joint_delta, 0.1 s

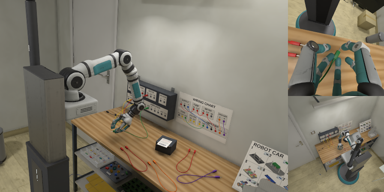R joints 2 68 91 18 61 -62, 439 52 850, -59 29 -76, 63 75 -20, 41, tips 0 -36 147, 35 -11 147, 21 30 147, -1 13 146, -8 -9 147. Torso joints 837. Base. Camera -544 -1134 1688, 68 65 -34, 71 -70 9

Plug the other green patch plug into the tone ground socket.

R500488509499506501485t500500500i500500500m500500500r498489496l504511496 B500500500
